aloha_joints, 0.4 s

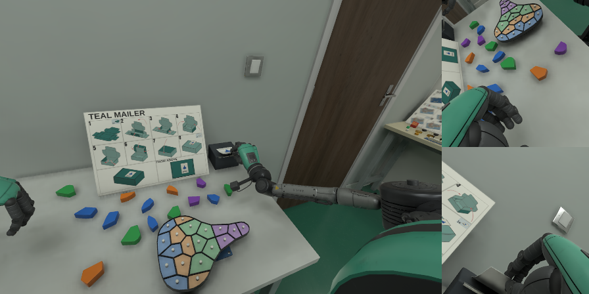R joints 45 69 -68 86 -66 -45 145, 636 -450 118, 86 -15 -49, 48 -9 87, 0, tips 15 41 124, 23 51 125, 7 52 124, -10 41 57, -22 41 52. L joints 84 35 -67 63 96 -94 -66, 568 208 154, -7 27 -96, 9 96 26, 30, tips 15 -24 124, 21 -69 126, 4 -70 126, -13 -70 122, -27 -72 109. Torso joints 242. Base. Head -32 26. Camera 136 -48 536, 71 -47 -53, -52 -85 7
[1.462, 0.607, -1.176, 1.093, 1.667, -1.643, -1.151, 0.32, 0.015, -0.024, 0.124, 0.021, -0.069, 0.126, 0.004, -0.070, 0.126, -0.013, -0.070, 0.122, -0.027, -0.072, 0.109, 0.786, 1.203, -1.182, 1.498, -1.146, -0.784, 2.526, 0.00, 0.015, 0.041, 0.124, 0.023, 0.051, 0.125, 0.007, 0.052, 0.124, -0.010, 0.041, 0.057, -0.022, 0.041, 0.052, 0.242, 0.000, 0.000, 0.000, -0.551, 0.449]

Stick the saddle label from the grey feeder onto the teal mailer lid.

[1.461, 0.608, -1.175, 1.096, 1.667, -1.643, -1.150, 0.32, 0.015, -0.024, 0.124, 0.021, -0.069, 0.126, 0.004, -0.070, 0.126, -0.013, -0.070, 0.122, -0.028, -0.073, 0.109, 0.759, 1.424, -1.135, 1.861, -0.948, -0.849, 2.344, 0.00, 0.016, 0.053, 0.119, 0.021, 0.044, 0.122, 0.005, 0.046, 0.122, -0.010, 0.042, 0.056, -0.021, 0.041, 0.052, 0.242, 0.000, 0.000, 0.000, -0.549, 0.449]
